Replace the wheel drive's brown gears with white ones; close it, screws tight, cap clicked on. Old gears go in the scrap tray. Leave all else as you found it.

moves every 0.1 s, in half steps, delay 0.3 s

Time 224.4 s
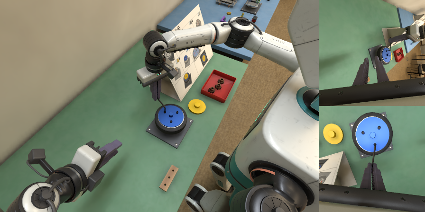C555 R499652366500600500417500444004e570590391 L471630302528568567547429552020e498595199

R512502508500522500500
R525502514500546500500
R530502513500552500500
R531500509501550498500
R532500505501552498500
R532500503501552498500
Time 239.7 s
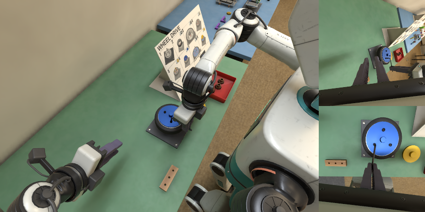C555 R529652330501600501559498580004e571583390 L471630302528568567547429552020e498596199

R501494502
R500490500
R499486502500494500500
R495478511500474500500
R488470519500452500500
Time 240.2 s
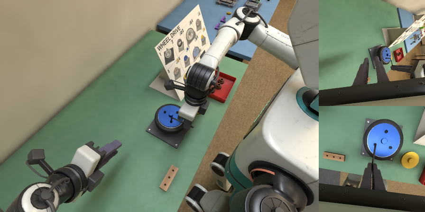C555 R530651332500600500548500588004e573583393 L470630302528568567547429552020e498596199

R484478527500432500500
R482490532500420500500
R479498536499416502500
R477500537499416502500
R476500539502416501500
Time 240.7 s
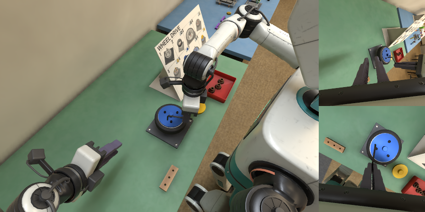C555 R527645337501600500500500600004e575583395 L471630302528568567547429552020e498595199

R476500539502414501500
R478500539500414500500
R478500539500416500500
R476500541500416500500
R475500543500414500500
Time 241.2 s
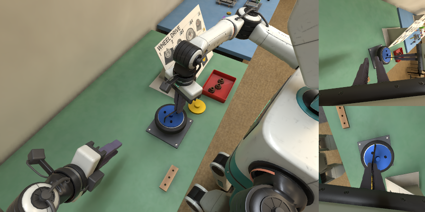C555 R520645348500600500427500568004e576586398 L471630302528568567547429552020e498595199

R476500541499414502500
R479500538501414502500
R479500536502414501500
R477500535500418500500
R481500530500428500500
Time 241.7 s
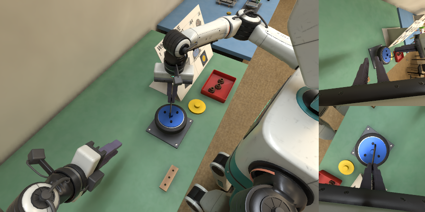C555 R514645360500600500400500492004e577588399 L471630302528568567547429552020e498595199

R486500525502444501500
R492500514502468501500
hold
R500500500500498500500
hold
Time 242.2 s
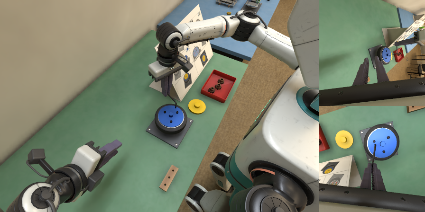C555 R509645367500600500421500439004e577589398 L471630302528568567547429552020e498595199

hold
R505510489500498500500
R511522482500496500500
R508524488
R504520495
R501514498
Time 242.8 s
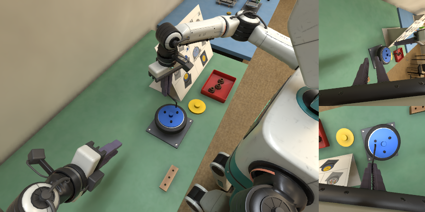C555 R510647365500600500422500437004e577590399 L471630302528568567547429552020e498595199

R500510500
R500506500
R500506500
hold
hold
